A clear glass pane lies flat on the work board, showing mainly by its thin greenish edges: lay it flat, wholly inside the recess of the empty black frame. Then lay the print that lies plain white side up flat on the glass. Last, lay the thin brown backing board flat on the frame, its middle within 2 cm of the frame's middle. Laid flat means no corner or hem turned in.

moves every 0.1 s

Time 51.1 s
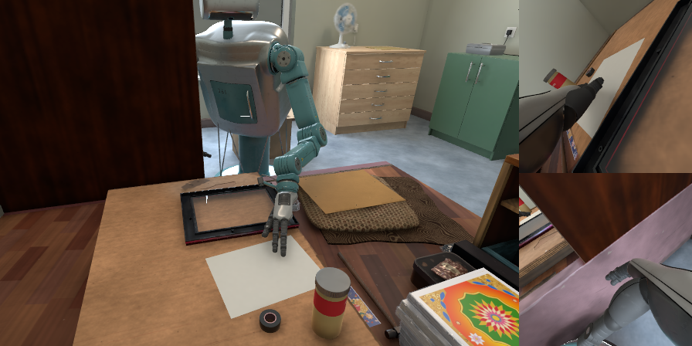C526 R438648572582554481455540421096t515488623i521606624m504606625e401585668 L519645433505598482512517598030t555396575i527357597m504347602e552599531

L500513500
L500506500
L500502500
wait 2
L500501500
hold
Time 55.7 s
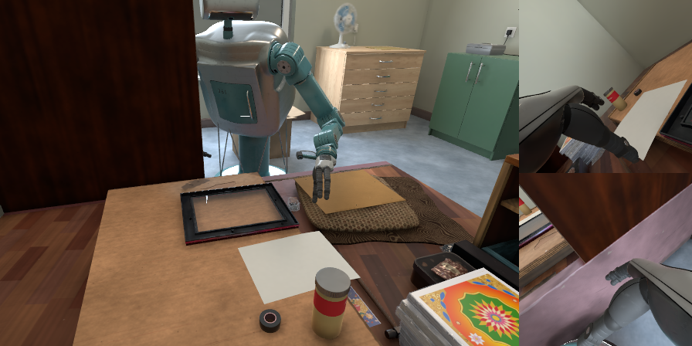C526 R438648572582554481455540421096t515488623i521606624m504606625e401585668 L547615447493582443511558581096t524505625i521391623m504390625e575593563

Lt488511497m500506501
Lt493505498i500502501
L500502500499500500500t497496501i500508502m500504500
L500507499498500501500t499489501i500513501m500509500
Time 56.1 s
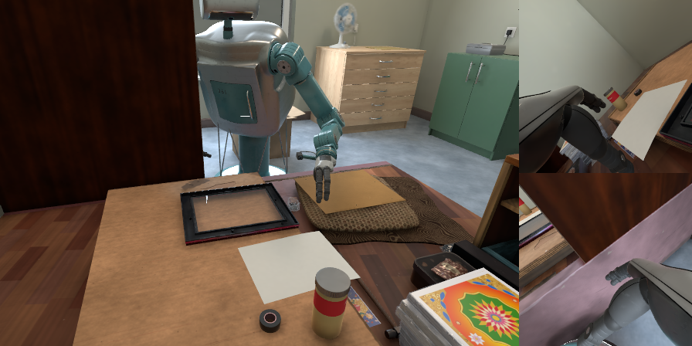C526 R438648572582554481455540421096t515488623i521606624m504606625e401585668 L547616447493581442511559580096t516509624i521399625m504396625e575593563

L500512499496500501500t500484501i500513501m500512500
L500514499495500501500i500510500m500511500
L500514499495501500500t499490500i500511500m500512500
L500514499495501501500t499488500i500510500m500512500
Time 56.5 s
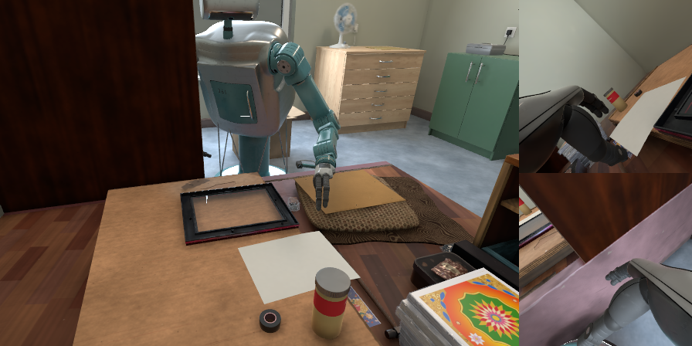C526 R438648572582554481455540421096t515488623i521606624m504606625e401585668 L547622447491577437511564576065t515493625i521415626m504411625e571596565

L500514499496500501500t500487500i500510500m500512500
L500514499496500501500t500490500i500511500m500512500
L500514499495500501500t500491500i500511500m500512500
L500514499495500501500t500493500i500506500m500505500
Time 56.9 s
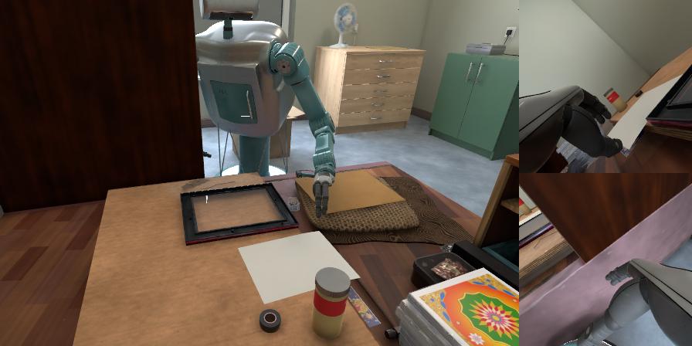C526 R438648572582554481455540421096t515488623i521606624m504606625e401585668 L547627446490573432510569572040t515481625i521427626m504425626e567599566

L499514499496500500500t500497500i500504500m500506500
L499512498497500500500t500501500m500501500
L499510498t500496499i500505499m500503499
L500508497t500498500i500501500m500501500
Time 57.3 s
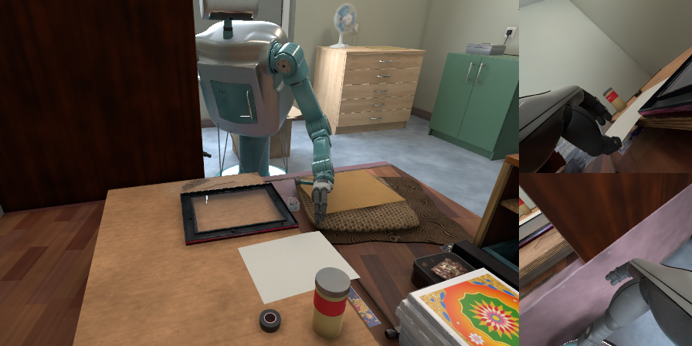C526 R438648572582554481455540421096t515488623i521606624m504606625e401585668 L546632445490569429510572569032t515477625i521431626m504429625e564601565

L500507497500500500500m500501500
L500506497
L500507497
L499507497
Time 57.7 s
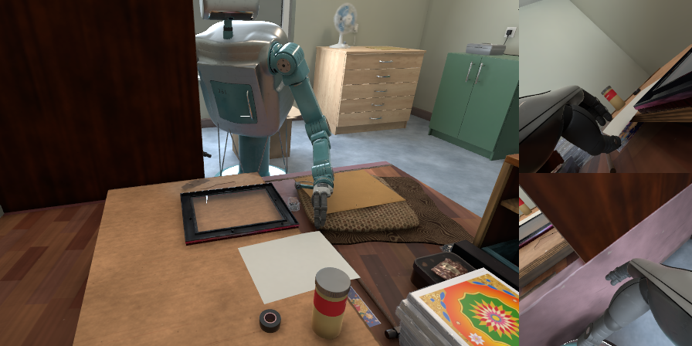C526 R438648572582554481455540421096t515488623i521606624m504606625e401585668 L546635444490569429510572569030t515476625i521431626m504430625e563601563

L499508497
L500508497
L500506497
L500503498
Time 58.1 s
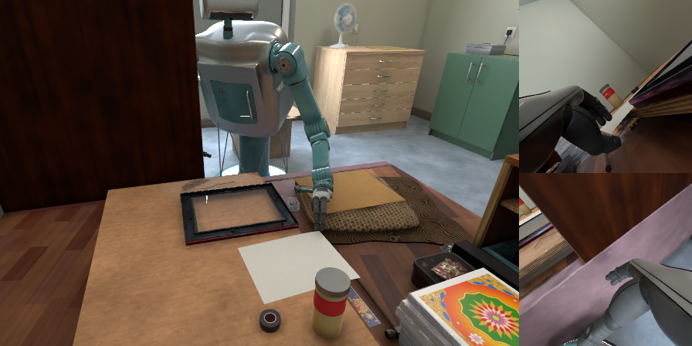C526 R438648572582554481455540421096t515488623i521606624m504606625e401585668 L546638443490569429510572569030t515476625i521431626m504430625e562602561

hold
hold
L500500499
L499500493
L498501487
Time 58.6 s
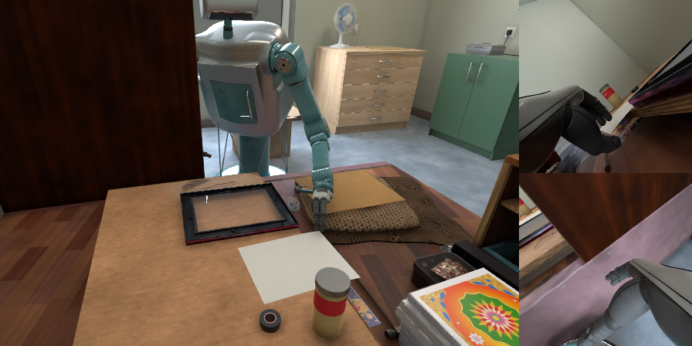C526 R438648572582554481455540421096t515488623i521606624m504606625e401585668 L546638442490569429510572569030t515476625i521431626m504430625e561602560

L497501484
L497500484
L497497485
L498495488
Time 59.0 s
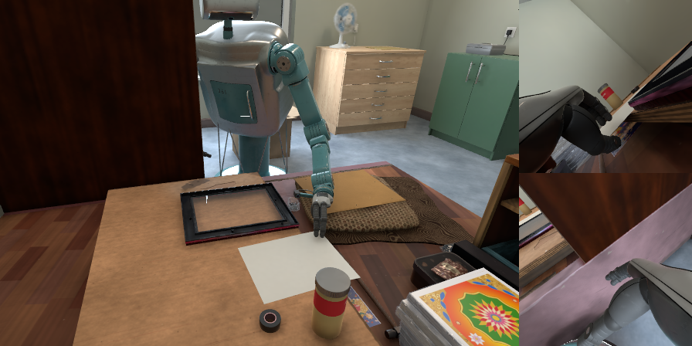C526 R438648572582554481455540421096t515488623i521606624m504606625e401585668 L545638435490569429510572569030t515476625i521431626m504430625e560602553

L499492494
L500490499t500498500i500501500m500502500
L500490501498500500500t500495499i500504499m500501500
L500491501496500501500t500497500i500503500m500502500
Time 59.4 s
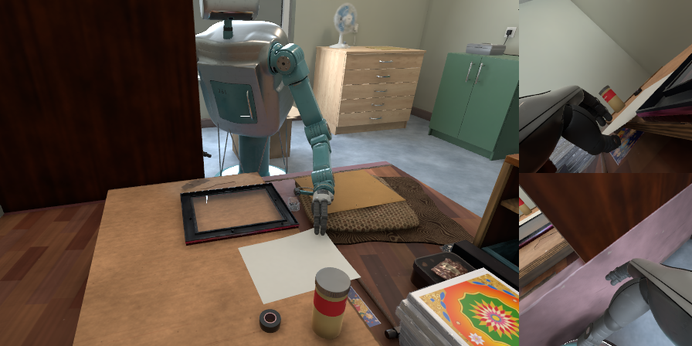C526 R438648572582554481455540421096t515488623i521606624m504606625e401585668 L544634433490569428510573568027t515474624i521433625m504431625e561602552

L500492502494500501500t500498500m500501500
L501493502492500501500t500496499i500502499m500502499
L500494502492500501500t500496500i500505500m500505500
L500493502492500501500t500496500
